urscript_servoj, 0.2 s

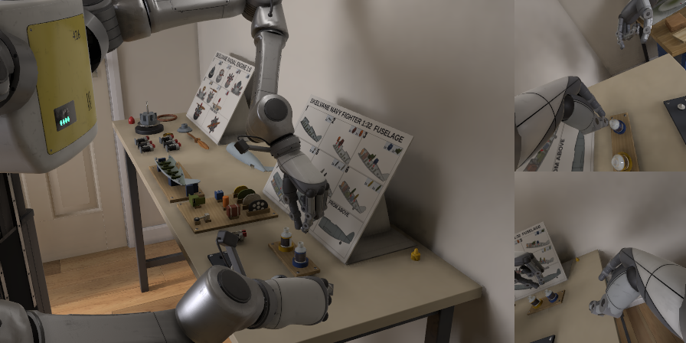R joints 26 68 -64 109 -4 -1 128, 551 -185 102, -4 82 -57, 100 5 0, 30, tips 13 19 134, 16 83 136, 7 47 80, -11 43 71. L joints 93 47 -128 118 6 -32 107, 552 55 100, 0 0 -100, -74 67 0, 0, tips 17 -42 134, 17 -60 135, 7 -47 75, -11 -45 67. Torso joints 790. Base. Camera 561 -901 597, -10 92 -37, 100 10 -2
servoj([0.4526, 1.1845, -1.1252, 1.9104, -0.0778, -0.0119, 2.2412]) # right
rq_move(182) # right
set_thumb([0.013, 0.019, 0.134]) # right
set_index([0.016, 0.083, 0.136]) # right
set_middle([0.007, 0.047, 0.080]) # right
set_ring([-0.011, 0.043, 0.071]) # right
servoj([1.6263, 0.8165, -2.2401, 2.0677, 0.1118, -0.5550, 1.8693]) # left
rq_move(255) # left
set_thumb([0.017, -0.042, 0.134]) # left
set_index([0.017, -0.060, 0.135]) # left
set_middle([0.007, -0.047, 0.075]) # left
set_ring([-0.011, -0.045, 0.067]) # left
set_torso([0.790])
set_base([0.000, 0.000, 0.0000])

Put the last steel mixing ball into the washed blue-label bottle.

rq_move(181) # right
set_thumb([0.013, 0.018, 0.134]) # right
set_ring([-0.011, 0.044, 0.071]) # right
servoj([1.5929, 0.8082, -2.2315, 2.0566, 0.0928, -0.5684, 1.8680]) # left
set_thumb([0.017, -0.045, 0.133]) # left
set_index([0.018, -0.057, 0.134]) # left
set_middle([0.007, -0.047, 0.076]) # left
set_ring([-0.011, -0.044, 0.067]) # left
set_base([0.000, 0.000, 0.0002])
